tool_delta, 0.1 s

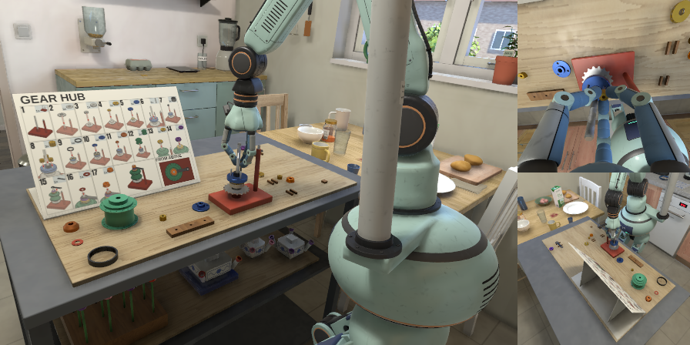R -20 336 872, -1 100 0, 100 1 6, 9, tips 0 -12 146, 10 6 146, -12 7 146. Base. Camera 466, 3 39 92, 100 -8 0

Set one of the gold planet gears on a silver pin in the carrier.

R499501506500500500491t500509496i491495495m510494494 B500500500
